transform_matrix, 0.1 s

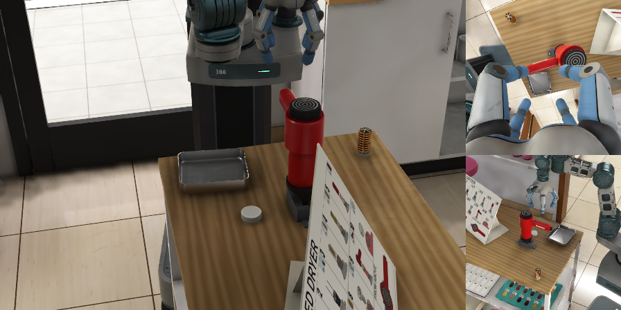R 550 132 325, -1 0 -100, 64 -77 0, 82, tips 0 -50 157, 51 0 158, 0 51 158, -51 0 158. Base. Camera 1844 56 901, -84 -2 -53, -1 100 -3
matrix: 0.770 0.638 -0.008 0.550 0.638 -0.770 -0.003 0.132 -0.008 -0.002 -1.000 0.325; gripper: 0.082; thumb: 0.000 -0.050 0.157; index: 0.051 0.000 0.158; middle: 0.000 0.051 0.158; ring: -0.051 0.000 0.158
base: 0.000 0.000 0.000

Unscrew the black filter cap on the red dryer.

matrix: 0.978 0.210 0.003 0.583 0.210 -0.978 -0.002 0.144 0.003 0.003 -1.000 0.320; gripper: 0.070; thumb: 0.000 -0.043 0.156; index: 0.040 0.000 0.156; middle: 0.000 0.040 0.156; ring: -0.040 0.000 0.156
